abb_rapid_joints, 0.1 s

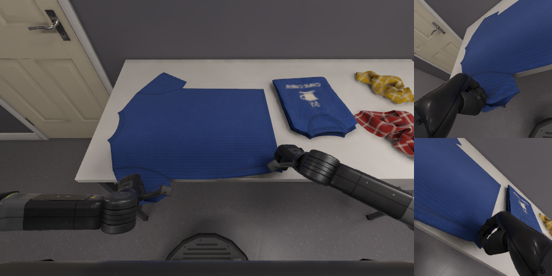R joints 18 60 -51 121 17 -61 62, 379 -259 853, 0 0 -100, 100 0 0, 0, tips 17 45 121, 21 59 125, 4 58 125, -12 52 122, -28 54 109. L joints 43 55 -97 136 3 -94 112, 274 211 853, 0 0 -100, -93 -38 0, 0, tips 13 -49 121, 19 -58 126, 4 -56 125, -12 -51 122, -28 -53 109. Torso joints 387. Base. Head 0 54. Camera 63 0 1469, 58 0 -81, 0 -100 0
T_ROB_R: MoveAbsJ [18.3,59.8,-51.2,120.6,17.5,-61.3,62.4], vmax, fine, tool0;
T_ROB_R: g_MoveTo 0.0;
T_ROB_R: Set_thumb [17.1,45.0,121.2];
T_ROB_R: Set_index [21.0,59.4,125.5];
T_ROB_R: Set_middle [4.4,57.9,125.2];
T_ROB_R: Set_ring [-12.1,52.4,121.6];
T_ROB_R: Set_little [-27.6,54.2,109.2];
T_ROB_L: MoveAbsJ [42.6,55.0,-97.1,135.8,2.8,-93.5,111.9], vmax, fine, tool0;
T_ROB_L: g_MoveTo 0.0;
T_ROB_L: Set_thumb [12.9,-48.6,120.7];
T_ROB_L: Set_index [18.5,-57.9,125.6];
T_ROB_L: Set_middle [3.5,-55.7,124.8];
T_ROB_L: Set_ring [-12.1,-51.4,121.8];
T_ROB_L: Set_little [-27.8,-53.4,109.1];
Set_torso [387.0];
Set_base [0.0,0.0,0.0];
Set_head [-0.1,54.4];

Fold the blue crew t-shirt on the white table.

T_ROB_R: MoveAbsJ [18.9,60.3,-50.8,121.5,18.5,-62.2,62.1], vmax, fine, tool0;
T_ROB_R: Set_thumb [19.0,66.7,110.0];
T_ROB_R: Set_index [20.0,41.3,118.2];
T_ROB_R: Set_middle [4.8,49.6,121.6];
T_ROB_R: Set_ring [-12.1,52.3,121.7];
T_ROB_R: Set_little [-27.5,54.2,109.2];
T_ROB_L: MoveAbsJ [46.9,57.0,-96.0,139.0,6.8,-92.9,108.0], vmax, fine, tool0;
T_ROB_L: Set_thumb [18.6,-69.0,109.5];
T_ROB_L: Set_index [19.4,-39.1,117.5];
T_ROB_L: Set_middle [4.5,-47.8,121.1];
T_ROB_L: Set_ring [-12.1,-51.2,121.8];
Set_base [0.1,0.1,0.0];
